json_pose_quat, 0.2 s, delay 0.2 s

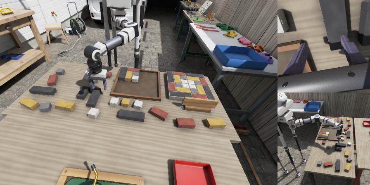R 891 2 877, -1 -1 -100, 3 -100 1, 64. Base. Camera 1476 270 1405, -74 -3 -68, -9 99 6
{"arm": {"position": [0.891, 0.002, 0.877], "rotation": [0.003, 1.000, 0.013, -0.005], "gripper": 0.064}, "base": [0.000, 0.000, 0.000]}

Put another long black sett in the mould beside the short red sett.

{"arm": {"position": [0.920, -0.026, 0.872], "rotation": [0.006, 1.000, 0.017, -0.002]}}
